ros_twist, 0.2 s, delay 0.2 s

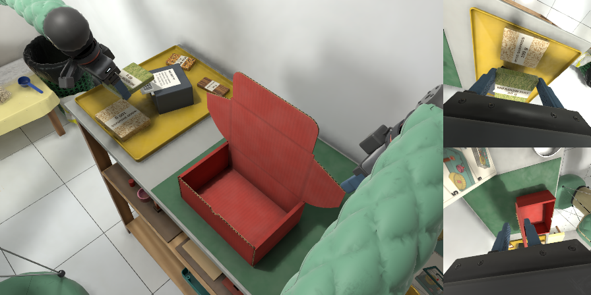R 767 -593 252, -1 34 -94, -100 -4 0, 30. L 630 16 141, 30 5 -95, -15 99 1, 84. Base. Camera 373 -704 750, 42 48 -77, 75 -66 -1

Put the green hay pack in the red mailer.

right_twist: {linear: {x: 0.003, y: 0.001, z: -0.001}, angular: {x: 0.00, y: 0.00, z: 0.00}}
right_gripper: {position: 0.030}
left_twist: {linear: {x: 0.002, y: -0.223, z: 0.016}, angular: {x: 0.00, y: 0.00, z: -0.06}}
left_gripper: {position: 0.074}
cmd_vel: {linear: {x: 0.000, y: 0.000}, angular: {z: 0.00}}
